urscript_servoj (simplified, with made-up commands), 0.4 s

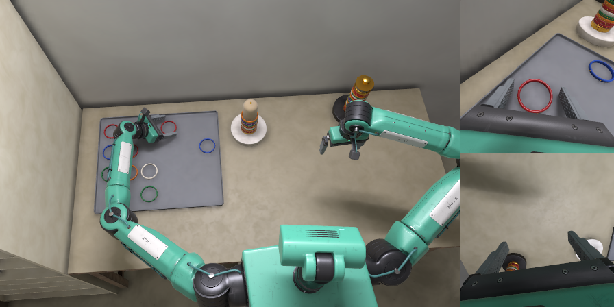R joints 121 52 -95 119 -64 98 -111, 452 -217 1071, 0 0 -100, 0 100 0, 110. L joints 67 47 -74 54 132 -59 100, 776 362 788, 35 -73 -58, -90 -43 0, 84. Torso joints 527. Base. Camera -56 220 2281, 41 -6 -91, -15 -99 0
right: servoj([2.1138, 0.9014, -1.6517, 2.0798, -1.1088, 1.7066, -1.9446])
right: rq_move(0)
left: servoj([1.1665, 0.8234, -1.2850, 0.9430, 2.3081, -1.0289, 1.7449])
left: rq_move(61)
set_torso([0.527])
set_base([0.000, 0.000, 0.0000])

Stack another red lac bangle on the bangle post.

left: servoj([1.1534, 0.8154, -1.2800, 0.9311, 2.3087, -1.0248, 1.7317])
set_base([0.000, 0.000, -0.0005])
